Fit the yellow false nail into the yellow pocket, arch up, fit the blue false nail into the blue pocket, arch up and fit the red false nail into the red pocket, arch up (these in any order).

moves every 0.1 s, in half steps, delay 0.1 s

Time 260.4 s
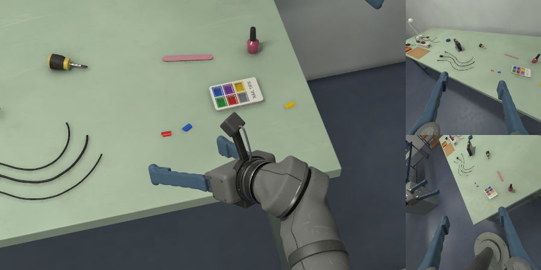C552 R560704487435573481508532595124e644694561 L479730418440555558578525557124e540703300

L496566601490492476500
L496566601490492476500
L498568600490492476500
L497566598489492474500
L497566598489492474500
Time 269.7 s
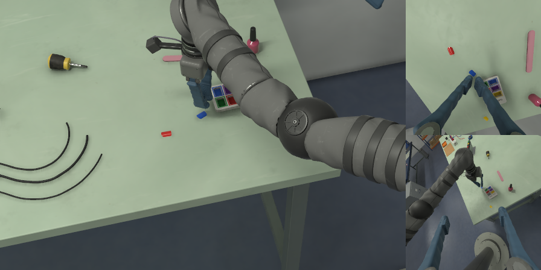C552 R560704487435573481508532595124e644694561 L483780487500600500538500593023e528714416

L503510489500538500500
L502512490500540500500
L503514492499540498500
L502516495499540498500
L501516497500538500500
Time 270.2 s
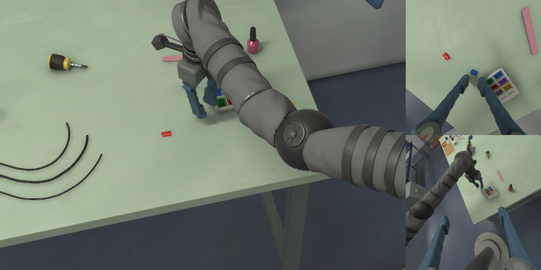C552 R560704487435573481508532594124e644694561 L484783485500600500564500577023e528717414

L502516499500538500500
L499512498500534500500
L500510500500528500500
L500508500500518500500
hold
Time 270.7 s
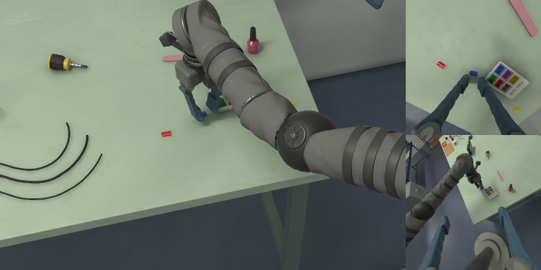C552 R560704487435573481508532595124e644694561 L484785484500600500581500559023e528718414

hold
hold
L498504505
L496508509
L494512514501502502500
L492512515
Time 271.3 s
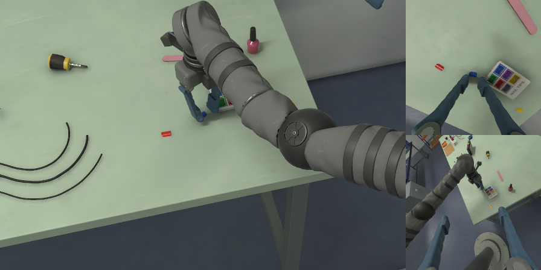C552 R560704487435573481508532595124e644694561 L483787485500600500581500558023e530717417

L495512512
L497512506
L498510501500500500500
L500508500
L500506500
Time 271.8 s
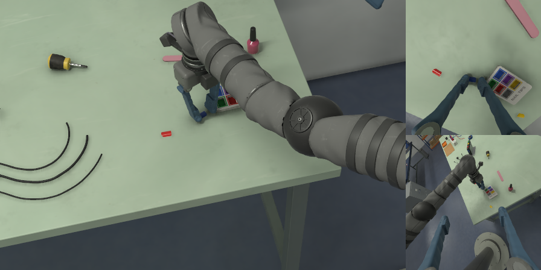C552 R560704487435573481508532595124e644694561 L482789487500600500582500558023e531715420

L500508500
hold
hold
L501510497
hold
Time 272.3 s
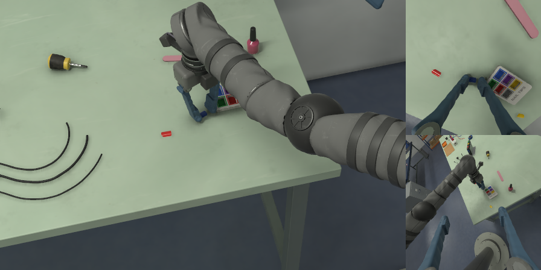C552 R560704487435573481508532595124e644694561 L482789487500600500582500558023e532715420

hold
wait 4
L501508497
L501506497
L499502498
hold
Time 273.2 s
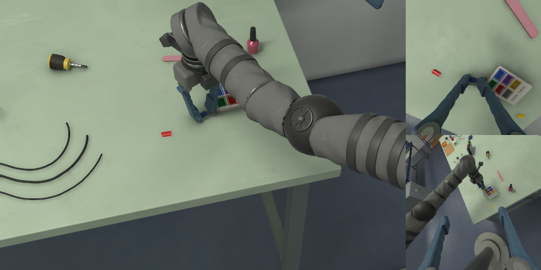C552 R560704487435573481508532595124e644694561 L483789487500600500582500558023e531715420

L498504496
hold
L496506497
L496508497
hold
L499510498
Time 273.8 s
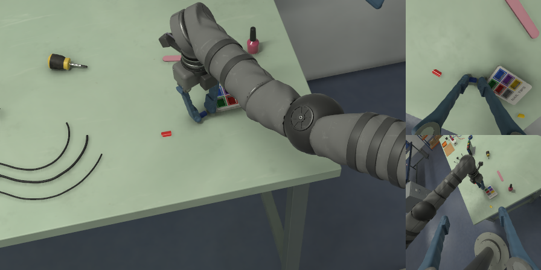C552 R560704487435573481508532595124e644694561 L482789487500600500582499558023e532715420

hold
hold
L499506498
L499502498498500501516
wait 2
L499502498501500502500
hold
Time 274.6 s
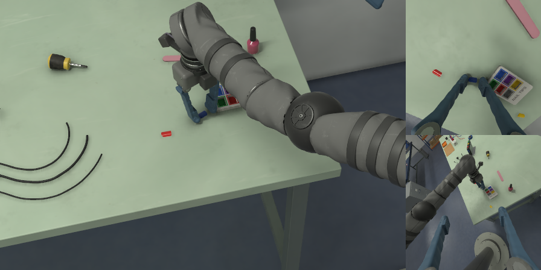C552 R560704487435573481508532595124e644694561 L482789487500600500582500558039e532715420

hold
L500502500
L500494500
L501488497500500500484
L505482488
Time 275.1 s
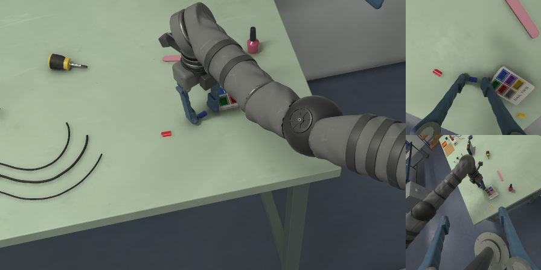C552 R560704487435573481508532594124e644694561 L482788487500600500582500558039e531716419

L510482481
L509488482
L506492490
L503498496
hold
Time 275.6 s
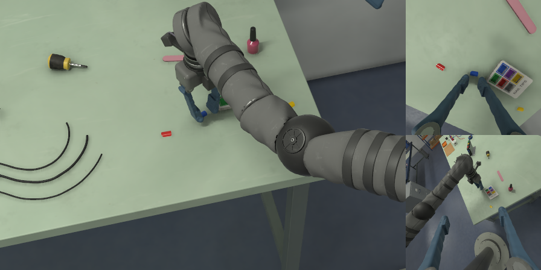C552 R560704487435573481508532594124e644694561 L484786484500600501582500558023e528719413

hold
hold
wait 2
L499506507
L497510513498500501500
L496514518
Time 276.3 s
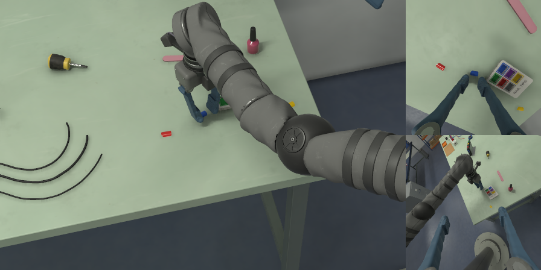C552 R560704487435573481508532595124e644694561 L483786485500600500582500558023e529718415

L496512518
L497512513
L498510505
L499510503
L498508501
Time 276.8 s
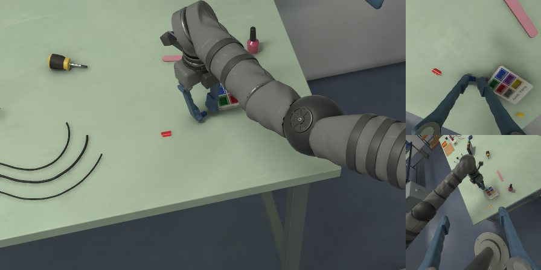C552 R560704487435573481508532595124e644694561 L483789487500600500582500558023e532716420

L500508500
L500506500
hold
L500504500
hold
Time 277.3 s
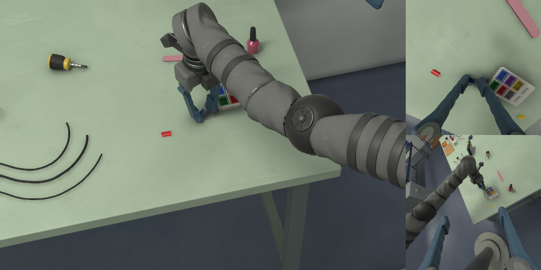C552 R560704487435573481508532595124e644694561 L483790487500600500582501558023e532716421

hold
hold
L502502499
L502500499500500500485
hold
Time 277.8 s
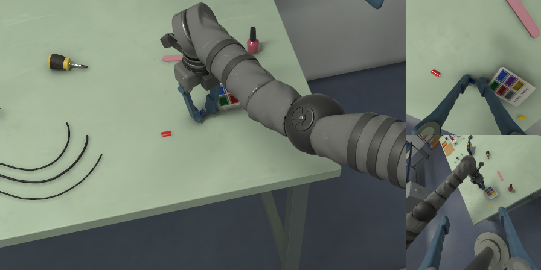C552 R560704487435573481508532595124e644694561 L483790487499600500582501558023e532716420

hold
hold
hold
hold
hold
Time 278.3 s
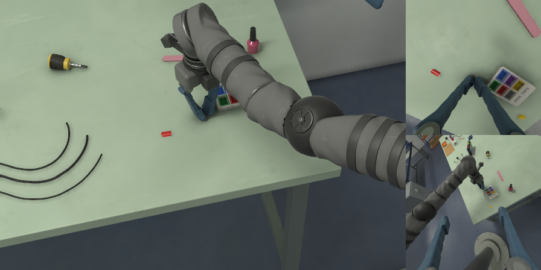C552 R560704487435573481508532594124e644694561 L483790487499600500582501558006e532716420

L504498503
L505496504
L501494502
L495494498
hold
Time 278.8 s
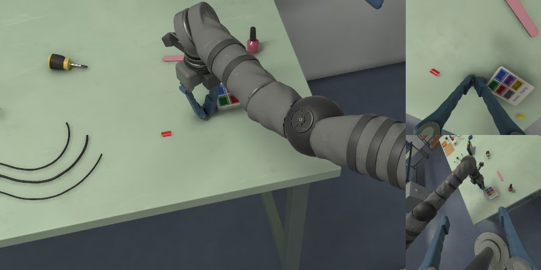C552 R560704487435573481508532595124e644694561 L483789488499600500582501558006e532716420

L496498497
hold
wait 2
L500500500500500500494
hold
hold
